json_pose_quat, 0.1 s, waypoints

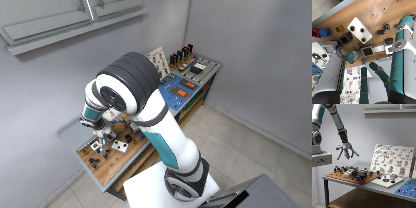R 492 218 184, 19 -11 -98, 81 58 9, 33, tips 0 -28 146, 108 -35 133, 13 18 146, -13 19 146, -112 -36 129. Base. Camera 10 151 904, 58 -32 -75, -48 -88 0
{"arm": {"position": [0.492, 0.218, 0.184], "rotation": [0.109, 0.457, 0.883, -0.003], "gripper": 0.033, "thumb": [0.000, -0.028, 0.146], "index": [0.108, -0.035, 0.133], "middle": [0.013, 0.018, 0.146], "ring": [-0.013, 0.019, 0.146], "little": [-0.112, -0.036, 0.129]}, "base": [0.000, 0.000, 0.000]}

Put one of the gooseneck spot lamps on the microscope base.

{"arm": {"position": [0.471, 0.254, 0.188], "rotation": [0.122, 0.480, 0.869, -0.002], "gripper": 0.034, "thumb": [0.000, -0.025, 0.146], "index": [0.112, -0.036, 0.129], "middle": [0.014, 0.020, 0.147], "ring": [-0.015, 0.020, 0.146], "little": [-0.113, -0.036, 0.129]}}
